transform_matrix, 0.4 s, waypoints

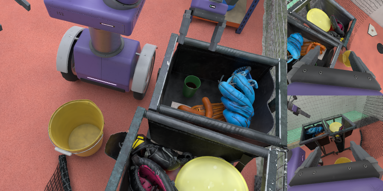R 396 -86 886, 27 86 -42, 96 -29 3, 94. L 292 449 841, 67 -2 -75, 24 -94 24, 94. Camera 796 402 1361, -47 -10 -88, -27 96 4
right matrix: 0.098 0.958 0.270 0.396 0.413 -0.286 0.865 -0.086 0.905 0.027 -0.424 0.886; gripper: 0.094
left matrix: 0.708 0.237 0.665 0.292 0.334 -0.942 -0.019 0.449 0.623 0.236 -0.746 0.841; gripper: 0.094

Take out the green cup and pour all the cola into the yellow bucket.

left matrix: 0.834 0.346 0.430 0.219 0.379 -0.925 0.010 0.505 0.401 0.154 -0.903 0.765; gripper: 0.089
